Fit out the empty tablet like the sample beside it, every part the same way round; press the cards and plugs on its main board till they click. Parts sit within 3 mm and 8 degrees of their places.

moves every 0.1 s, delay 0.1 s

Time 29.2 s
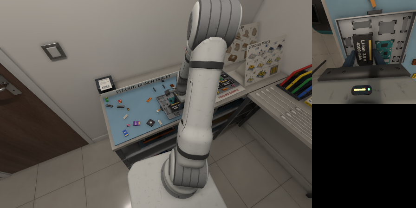C551 R537666379499600500458500591053e533528329 E483552

hold
hold
R500504500
R499508500
R499509500
R500506500
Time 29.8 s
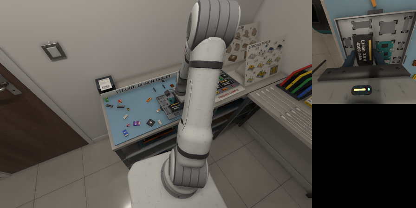C551 R537667379500600500458500591053e533529331 E483552

R500504500
R500503500
R500502500
hold
hold
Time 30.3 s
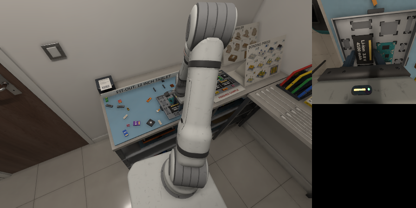C551 R537670379500600499458500591053e533531332 E483552

R500500500500500500510
R500500500500500500504
hold
hold
hold
hold
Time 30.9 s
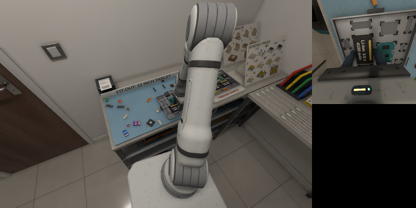C551 R537670379500600499458501591057e533531333 E483552

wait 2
R500490500
R499481500500500500488
R492479501
R481486502500499500479
R467493505
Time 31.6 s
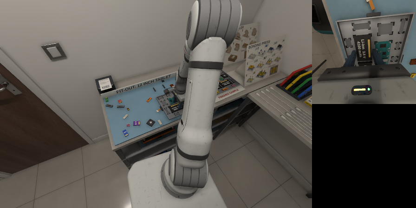C551 R536664380500600500458500591049e532528329 E483552

R455497506
R446499507500499500500
R441500508
R440501508500499501500
R440500508500499501500
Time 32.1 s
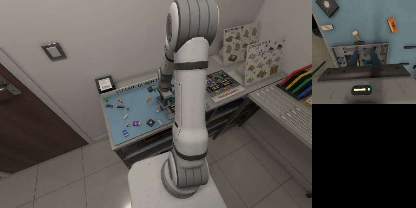C551 R511662383501600499456501590036e521528328 E483552

R440500508
R439500509500499501500
R439500509500498501500
R439500509
R439500508
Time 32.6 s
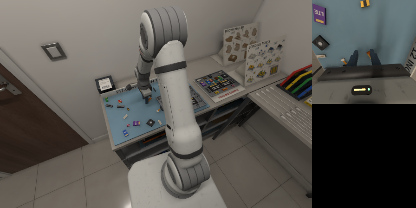C551 R480662387500600499454501589036e506532331 E483552

R440500508500499500500
R440500508
R441502508500499501500
R446505507500499501500
R453508506
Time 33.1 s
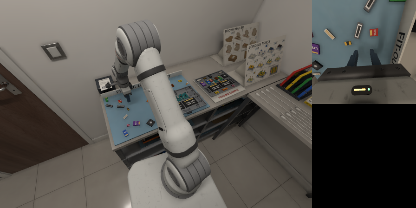C551 R450663390500600499453501588036e491540334 E483552

R466510505501499500500
R478510503
R490506501
R496502501500500501500
R500500500
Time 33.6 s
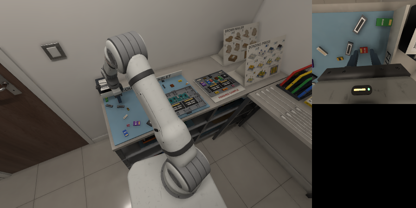C551 R437667392500600500452500588036e481548336 E483552

hold
hold
hold
R501506500
R501512500
R501512499
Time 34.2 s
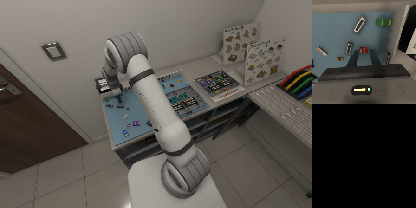C551 R437668392500600500452500588036e481548336 E483552

R500506499
hold
R500500500
R500500501500500500483
hold
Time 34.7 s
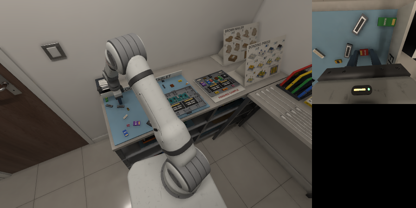C551 R438671392500600500452500588036e481550337 E483552

R500500500
hold
hold
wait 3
R500488499
R501476500500501500500
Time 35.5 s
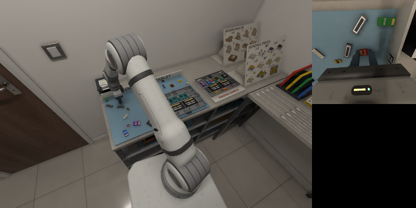C551 R438671392500600500452500588025e480550337 E483552

R507473500500506500500
R515482501500514500500
R526492501500524500500
R534497502500533500500
R542499502500540500500
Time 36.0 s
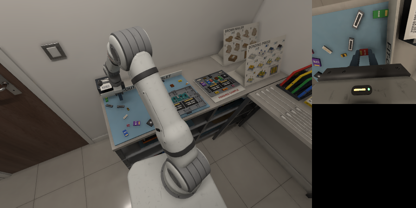C551 R443662392500600500468500595025e486544334 E483552

R545499503500544500500
R547500503500545500500
R547500503500545499500
R547500503499545499500
R547499503499545500500
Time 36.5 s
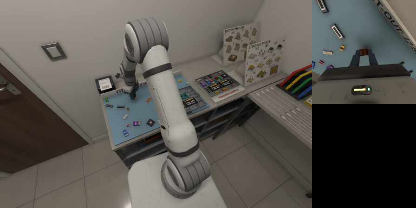C551 R463662394499600500533500594025e497538335 E483552

R547499502500545500500
R547500502500545500500
R547500503500545499500
R547500503500545499500
R547500503500545499500
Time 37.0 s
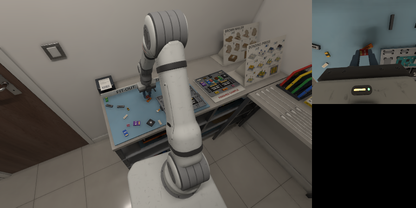C551 R488662395500600500593501536025e509535335 E483552

R547500502500545500500
R547499503500545500500
R547499503500545500500
R547500503500545499500
R547502503500545499500
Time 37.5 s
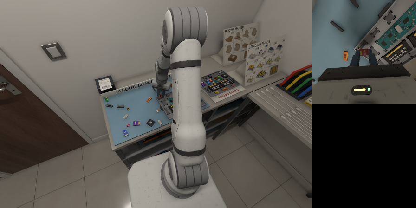C551 R512662397499600500592500460025e520533336 E483552

R543505502500541500500
R537508502500535500500
R527509501500526499500
R517509501500517499500
R508506501501508500500
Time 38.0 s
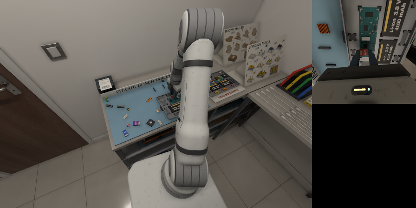C551 R531665398500600499549500413025e530535338 E483552

hold
R500500500500500500500
hold
hold
R500502499
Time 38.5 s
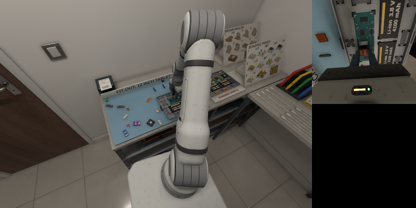C551 R534666399500600500542500409025e531536339 E483552

R500505499
R500506499
R500505500
R500504500
R500504500
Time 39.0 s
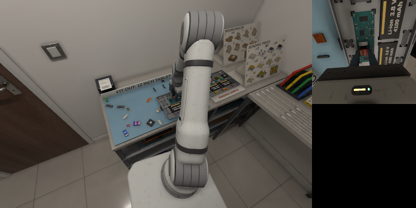C551 R534668398500600500542500409025e531537340 E483552

hold
hold
hold
R500500500500500500510
R500500500500500500505
hold
